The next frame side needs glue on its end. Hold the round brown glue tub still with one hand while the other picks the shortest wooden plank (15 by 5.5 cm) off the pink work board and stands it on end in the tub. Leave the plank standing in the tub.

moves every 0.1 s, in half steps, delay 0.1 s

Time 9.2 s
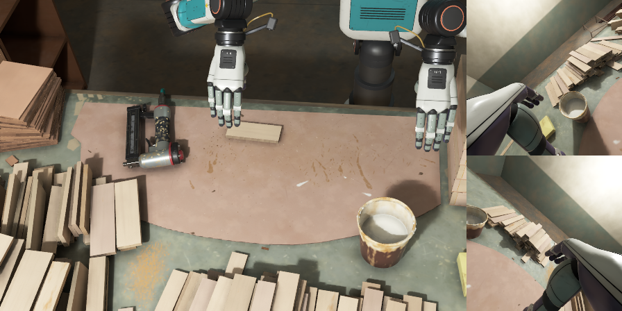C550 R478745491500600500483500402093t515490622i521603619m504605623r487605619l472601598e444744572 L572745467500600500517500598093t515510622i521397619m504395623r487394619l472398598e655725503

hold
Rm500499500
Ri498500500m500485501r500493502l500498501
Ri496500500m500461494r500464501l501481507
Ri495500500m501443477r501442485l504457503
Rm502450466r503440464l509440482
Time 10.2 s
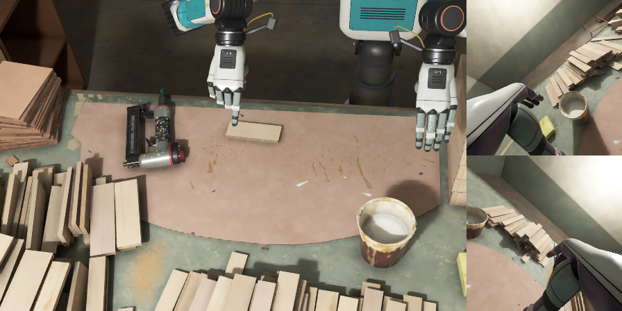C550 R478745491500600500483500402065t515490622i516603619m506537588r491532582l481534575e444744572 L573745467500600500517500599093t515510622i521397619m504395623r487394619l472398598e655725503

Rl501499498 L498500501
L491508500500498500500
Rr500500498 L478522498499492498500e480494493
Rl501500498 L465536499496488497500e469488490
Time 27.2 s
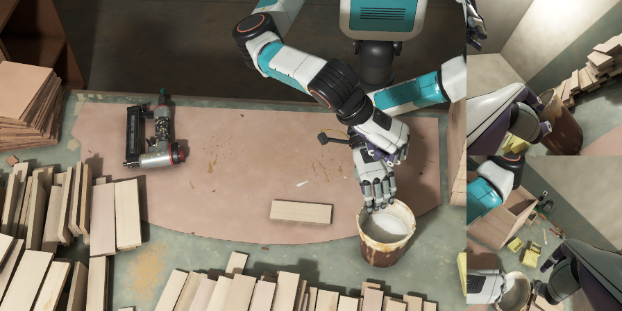C550 R551746448502600497595497469003t515531622i516562622m507536587r491531578l482532570e491727521 L549800455508587451485549586003t515461622i521439623m504447623r488445620l472433607e613732497

Rt500505500i500503501
Rt500504500i500502500
Rt500504500i500498500
Rt500505500i500499500
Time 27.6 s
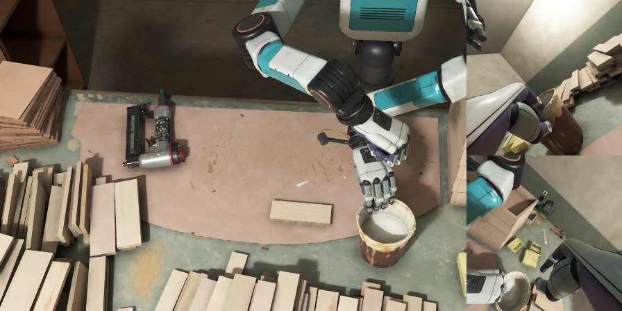C550 R551746448502600497595497469000t515536622i516562622m507536587r491531578l482532570e491727521 L549800455508587451485550586003t515461622i521439623m504447623r488444620l472433607e613732497

Rt500505500i500502500
Rt500505500i500499500
Rt500505499i501496499
Rt500505499
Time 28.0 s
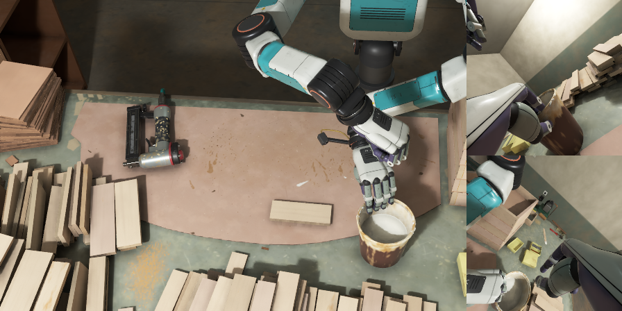C550 R551746448502600497595497469000t515540623i516561622m506537588r491531578l482532570e491727521 L549800455508587451485550585003t515461622i521439623m504447623r488444620l472433607e613732497

Rt500498499i500499500
R495502503502504499500t500493499i499504501
R490510506502508499500t500490499i499508501
R478522510501516497500t500488500i499509501
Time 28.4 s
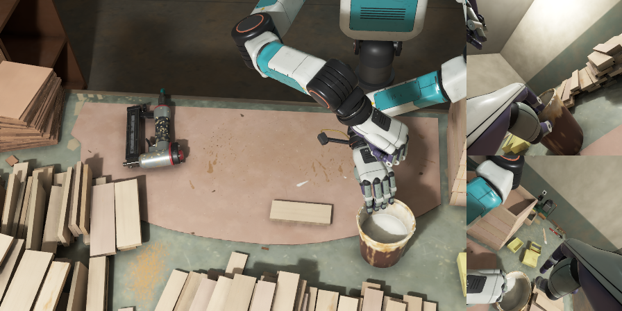C550 R551746448502600498594497467000t515536622i516561622m507537587r491531578l482532570e491727521 L549800455508587451485550585003t515461622i521439623m504447623r488444620l472433607e613732497

R468532516503522496500t499488500i499510501
R459542521504528495500t499488500i499511500 L499500503
R454546521503532496500t500488500i500511500
R453548522503534496500t500488500i500511500
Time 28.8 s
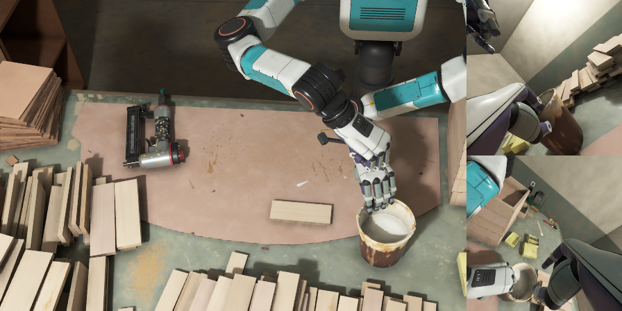C550 R543754451504600499586496449019t515521622i515574623m507536587r491531578l482532570e480732526 L549800455508587451485550585003t515461622i521439623m504447623r488444620l472433607e613732497

R453550522504534495500t500489500i500511499 Lt501489496r500502499
R453550522503534494500t500489500i500511499
R453548522503534494500t500491500i500509499e448516550
R451548523504532495500
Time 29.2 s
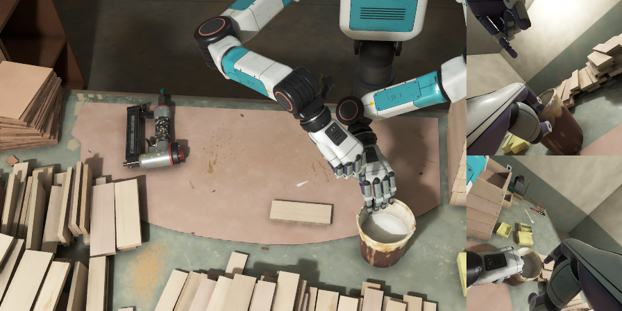C550 R533766456508600500569494428040t515507622i515588622m507536587r491531578l482532570e467739536 L549800455508587451485550586003t515461622i521439623m504447623r487444620l472433607e613732497

R453548522504532495500
R453550522504534495500
R453550522504534495500
R453550522504534495500
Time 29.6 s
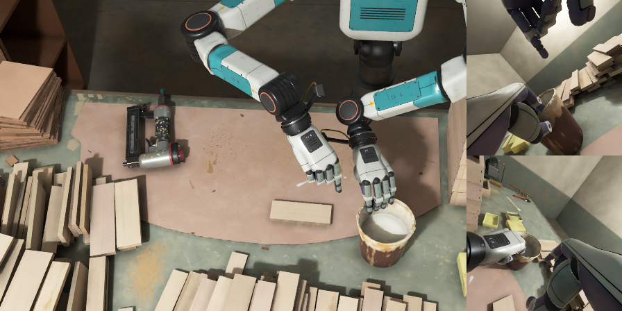C550 R522777461512599500548494413046t515504622i515591622m507536587r491531578l482532570e458743547 L549800455508587451485550586003t515461622i521439623m504447623r487445620l472433607e613732497

R453550522504534495500
R453548522504532495500
R453548522504532495500
R453550522503534496500
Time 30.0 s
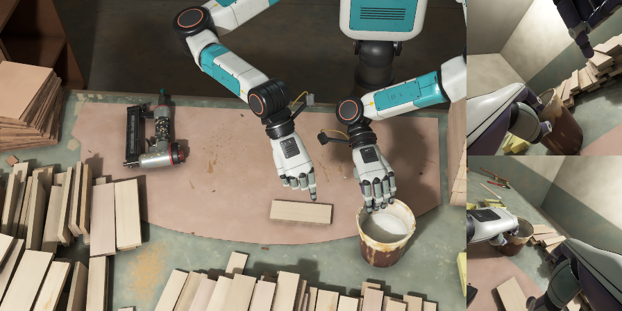C550 R511788466516599500524496403046t515504622i515592622m507536587r491531578l482532570e452747557 L549800455508587451485550586003t515461622i521439623m504447623r487445620l472433607e613732497

R453554522503534496500
R454558521504532495500
R459560521504530495500
R464560518503526498500e494512522
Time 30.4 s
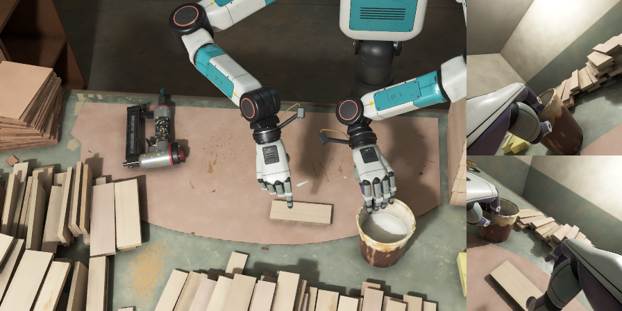C550 R501801470519598498498498400046t515504622i515592622m507536587r491531578l482532570e448750565 L549800455508587451485550586003t515461622i521439623m504447623r487445620l472433607e613732497

R467556514502522499500
R476542511502518499500
R484528509502512499500
R491512505
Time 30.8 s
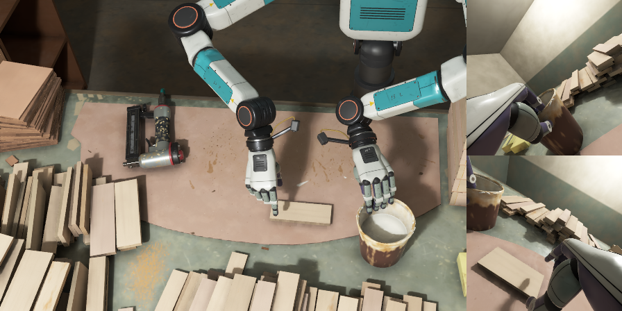C550 R495812473520598496483500402046t515504622i515592622m507536587r491531578l482532570e447753570 L549800455508587451485550586003t515461622i521439623m504447623r487445620l472433607e613732497

hold
R500500500500500500500
hold
hold
R500504500
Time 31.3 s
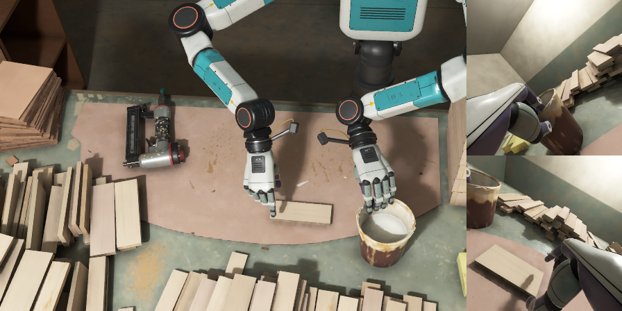C550 R494813473520598496481500402046t515504622i515592622m507536587r491531578l482532570e447754570 L549800455508587451485550585003t515461622i521439623m504447623r487445620l472433607e613732497

R502514499
R502528499
R502536499
R502536499
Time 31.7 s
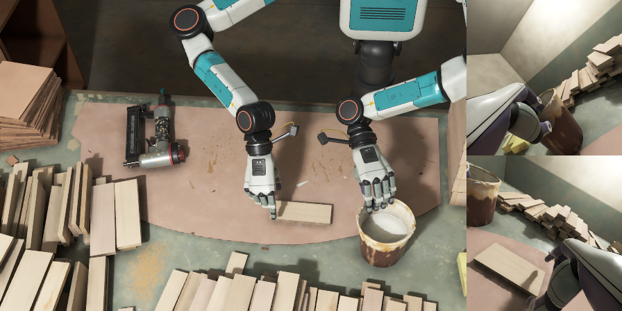C550 R494817473520598496481500402046t515504622i515592622m507536587r491531578l482532570e448756570 L549800455508587451485550585003t515461622i521439623m504447623r487445620l472433607e613732497

R501530497
R502522499
R500512500
hold
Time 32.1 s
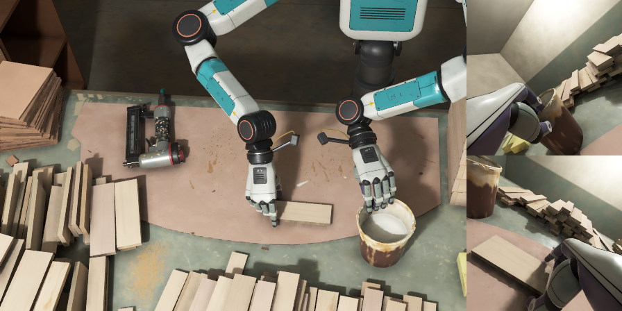C550 R494823473520598496481500402046t515503622i515592622m507536587r491531578l482532570e449759569 L549800455508587451485550586003t515461622i521439623m504447623r487445620l472433607e613732497

R501506502
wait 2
R501504502t500503500i500497500
Rt500505500i500495501
R501502502i500497500
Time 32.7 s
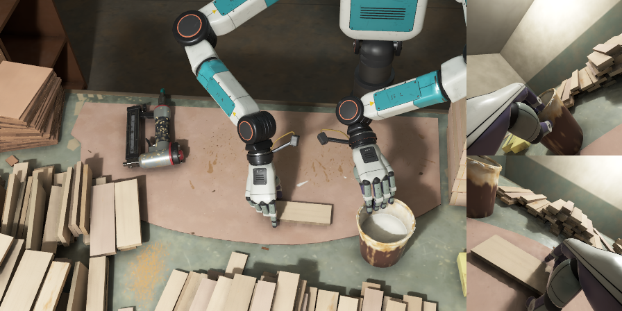C550 R494824473520598497481501402045t515503622i515591622m507536587r491531578l482532570e449759569 L549800455508587451485550585003t515461622i521439623m504447623r487445620l472433607e613732497

Ri500497500
Ri500495500
Rt500504500i500495500
Rt500504500i500493500
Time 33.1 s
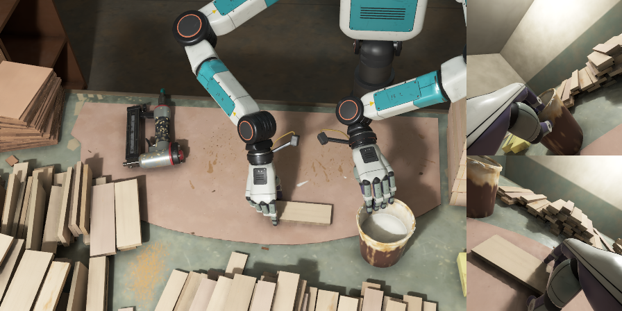C550 R494824473520598497481501402041t515505622i515585622m507536587r491531578l482532570e449759569 L549800455508587451485550585003t515461622i521439623m504447623r487445620l472433607e613732497

Rt500504500i500491500
Rt500504500
Rt500504500i500493500
Rt500505500
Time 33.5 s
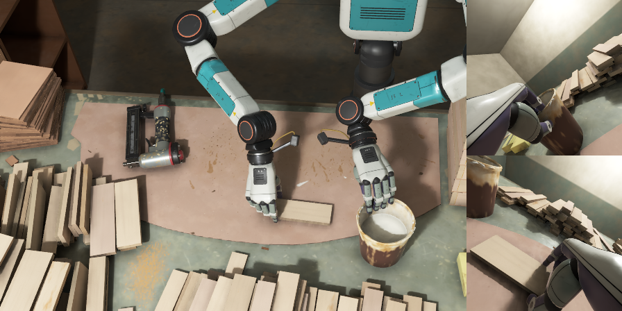C550 R494823473520598497481501402034t516507622i515576622m507536587r491531578l482532570e449759569 L549800455508587451485550585003t515461622i521439623m504447623r487445620l472433607e613732497

Rt499502500i500499500m500500499r500500499
Rt500507500i501494500m500499497r500500497l501500499
Rt499511499i501489499m500498496r500499496l501499496
Rt500512499i501488499m500498496r500499496l502499496
R500502500t500514498i501486499m500498496r500499496l502499496
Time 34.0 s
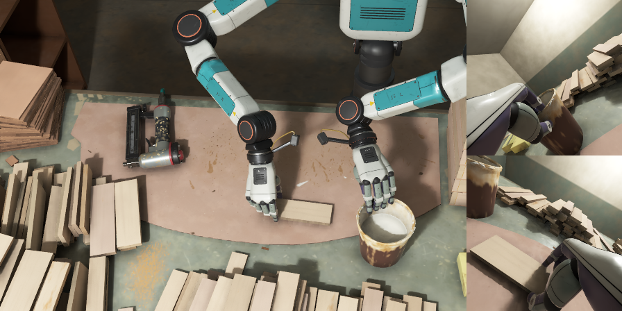C550 R494823473520598497481501402031t516509623i515575623m507535585r491531577l482532568e449759569 L549800455508587451485550585003t515461622i521439623m504447623r487445620l472433607e613732497

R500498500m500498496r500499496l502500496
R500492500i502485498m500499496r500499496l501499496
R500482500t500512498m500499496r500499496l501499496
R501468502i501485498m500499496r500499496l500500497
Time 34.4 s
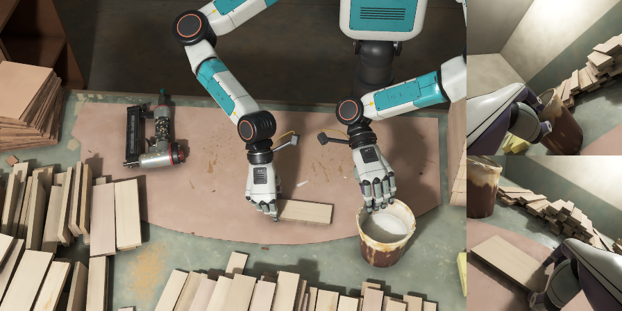C550 R494823473520598497481501402029t516511623i515576623m507533580r492530572l484531563e449759569 L549800455508587451485550585003t515461622i521439623m504447623r487445620l472433607e613732497

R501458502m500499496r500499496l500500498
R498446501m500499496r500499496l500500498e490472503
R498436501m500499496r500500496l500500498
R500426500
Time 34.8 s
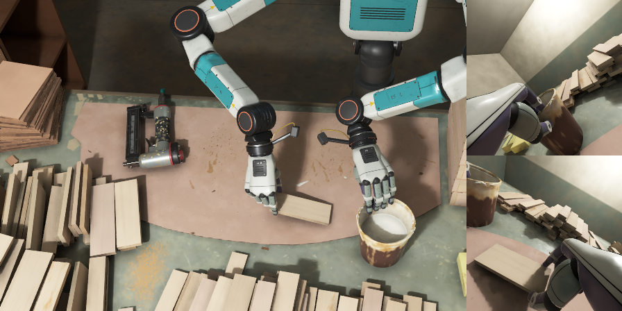C550 R494814473520598496481500402028t516511623i515576623m507532575r492528568l484530559e447755570 L549800455508587451485550585003t515461622i521439623m504447623r487445620l472433607e613732497

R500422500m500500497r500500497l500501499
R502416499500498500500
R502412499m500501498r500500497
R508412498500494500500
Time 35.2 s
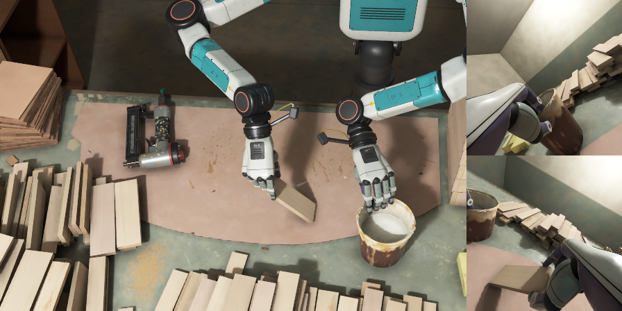C550 R494797473520598496482500402027t516512623i514575623m507532571r492528565l483531556e446749570 L549800455508587451485550585003t515461622i521439623m504447623r487445620l472433607e613732497

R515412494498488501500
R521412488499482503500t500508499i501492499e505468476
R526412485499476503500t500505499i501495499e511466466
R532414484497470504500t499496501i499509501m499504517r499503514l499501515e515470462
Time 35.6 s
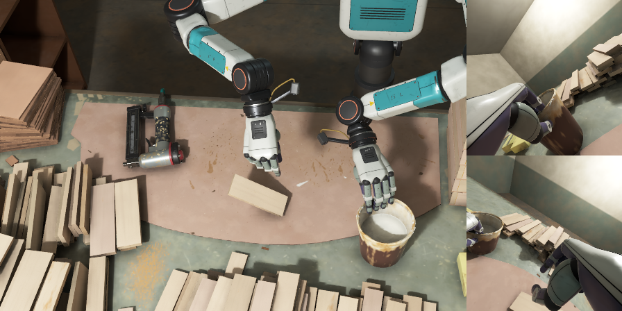C550 R497777471519598497490499400009t516523621i516561621m507532570r492528564l483531556e446742566 L549800455508587451485550585003t515461622i521439623m504447623r487445620l472433607e613732497

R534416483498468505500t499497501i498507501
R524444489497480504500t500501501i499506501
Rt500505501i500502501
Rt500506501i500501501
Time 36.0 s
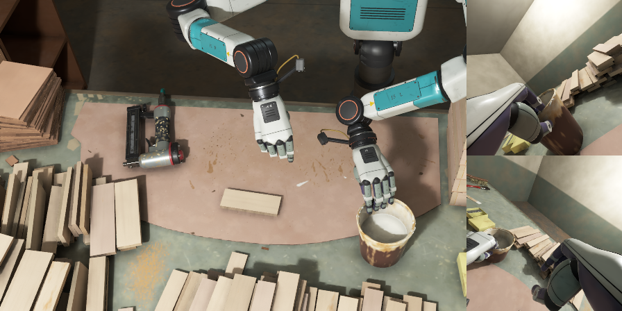C550 R504761468517599499511498401014t515522622i515566622m506536586r491531578l482532570e449737559 L549800455508587451485550585003t515461622i521439623m504447623r487445620l472433607e613732497

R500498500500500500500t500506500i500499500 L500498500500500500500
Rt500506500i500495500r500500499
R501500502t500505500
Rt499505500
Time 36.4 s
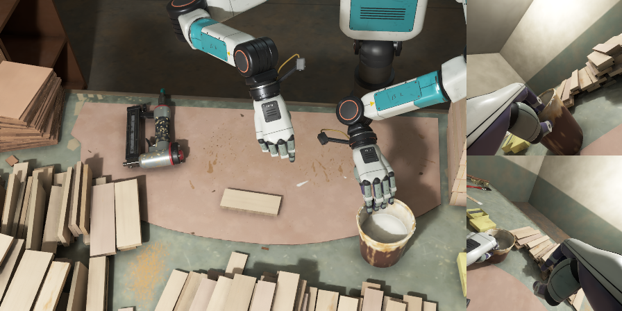C550 R504760468517599499511498401006t515530622i515566623m506536586r491532579l482532571e450737559 L549800455508587452485549586003t515461622i521439623m504447623r487445620l472433607e613732497

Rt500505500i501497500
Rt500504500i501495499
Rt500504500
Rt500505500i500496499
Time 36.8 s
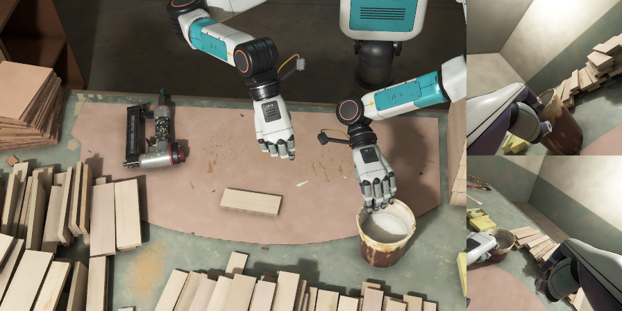C550 R504761468517599499511497401000t515536622i516561622m506536586r491532579l482532571e449737559 L549800455508587452485549586003t515461622i521439623m504447623r487445620l472433607e613732497

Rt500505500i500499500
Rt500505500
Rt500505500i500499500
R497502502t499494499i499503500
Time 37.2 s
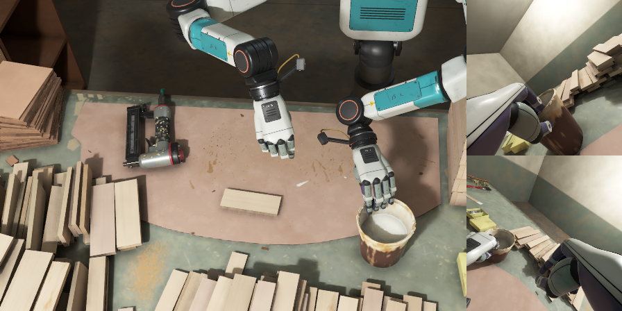C550 R504761468517599499511497401000t515540623i517558621m506537587r491532579l482532571e449737559 L549800455508587452485549586003t515461622i521439623m504447623r487445620l472433607e613732497

R488512507501504502500t500491499i499507501
R475526512500508504500t500488499i499510502
R460544518500510509500t500488500i499511501
R446558523501514511500t500488500i500511501
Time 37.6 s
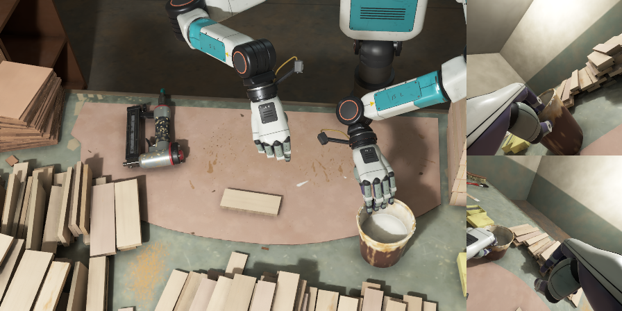C550 R501764469515599499508498400003t515532622i516564622m506536587r491532579l482532571e448738561 L549800455508587452485549586003t515461622i521439623m504447623r487445620l472433607e613732497

R439566527502516512500t500488500i500511500
R434570530502518512500t500488500i500511500
R433572528502518512500t500489500i500511499
R435572527502518512500t500489500i500511499
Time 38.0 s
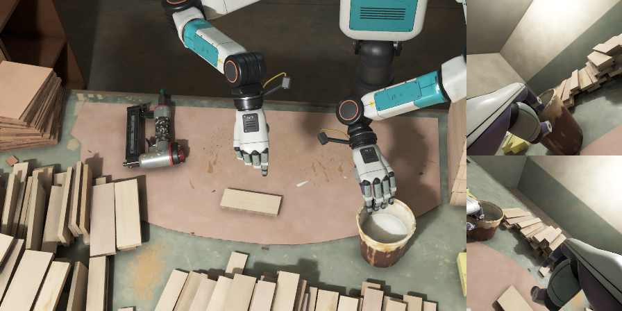C550 R487778475506600499496500400025t515517622i515578623m506536587r491532579l482532571e444741571 L549800455508587452485549586003t515461622i521439623m504447623r487445620l472433607e613732497

R436574529503518514500
R439574527502516512500
R448574522501514511500
R458574519500512509500t500499500e497506515 Lt500489495i499506499m501504498r500501500
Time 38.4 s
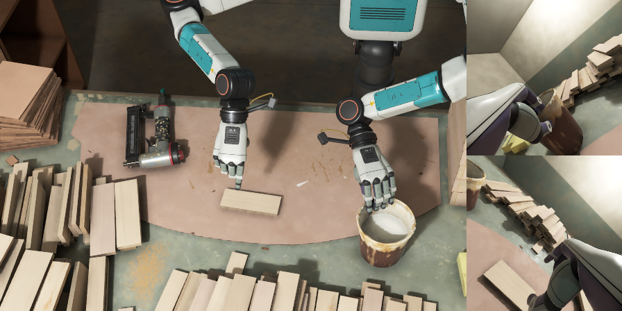C550 R472795481496600501483500402041t515507622i515589622m506536587r491532579l482532571e442744579 L549800455508587452485549586003t515461622i521439623m504447623r487445620l472433607e613732497

R467570514501510506500e499508510
R476554511501506506500
R486540508500504504500
R491522505
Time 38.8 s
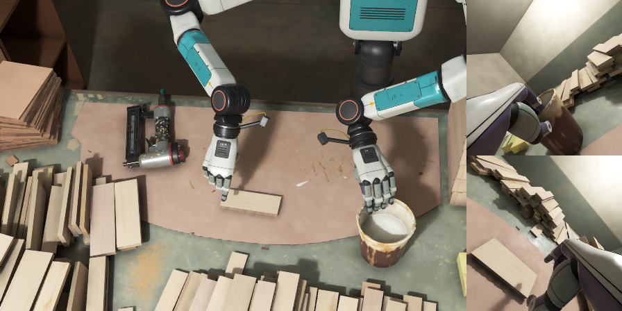C550 R464810484491600503475500403042t515506622i515589622m506536587r491532579l482532571e442747582 L549800455508587452485549586003t515461622i521439622m504447623r487445620l472433607e613732497

hold
hold
hold
hold
hold
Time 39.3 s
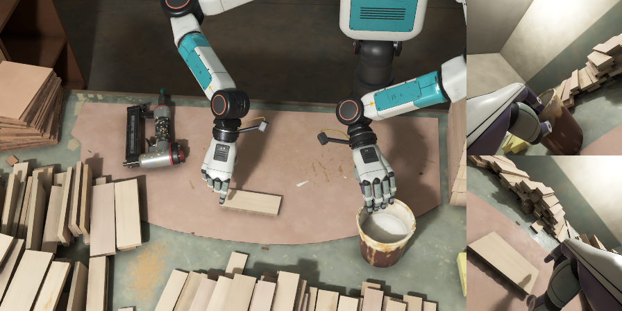C550 R463813485490599502474500403042t515506622i515589622m506536587r491532579l482532571e442747582 L549800455508587451485549586003t515461621i521439622m504447623r487445620l472433607e613732497

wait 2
R502504499
R501510497
R501522497
R500532496
